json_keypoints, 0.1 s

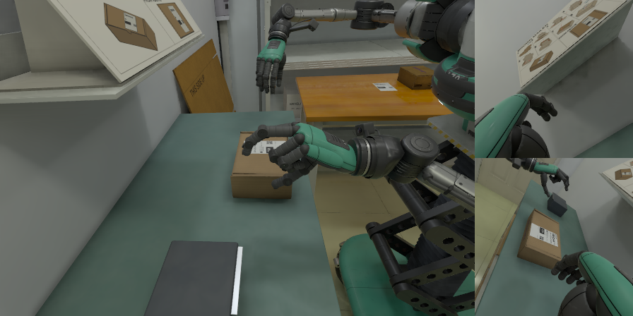R 495 -249 953, 4 8 -100, 34 94 9, 72, tips 15 3 124, 21 90 126, 4 91 126, -13 91 122, -27 89 109. L 533 206 956, 84 0 -54, -54 -1 -84, 73, tips 15 -3 124, 24 -90 125, 7 -90 125, -10 -40 66, -21 -39 60. Base. Camera 534 565 1201, 10 -84 -54, -99 -8 -7
{"right": {"points": [490.3, -258.5, 1072.4, 479.0, -292.4, 948.9, 510.5, -205.8, 956.9], "thumb": [14.8, 2.9, 124.5], "index": [21.3, 90.2, 125.6], "middle": [4.0, 90.5, 125.7], "ring": [-12.9, 90.8, 122.1], "little": [-26.9, 88.9, 109.2]}, "left": {"points": [432.4, 206.1, 1020.7, 508.1, 205.8, 916.6, 558.4, 206.5, 994.5], "thumb": [15.0, -2.6, 124.3], "index": [23.7, -90.4, 125.4], "middle": [6.7, -90.3, 124.8], "ring": [-9.7, -40.2, 65.7], "little": [-21.4, -38.9, 59.6]}, "base": [0.0, 0.0, 0.000]}

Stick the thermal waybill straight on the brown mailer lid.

{"done": true}
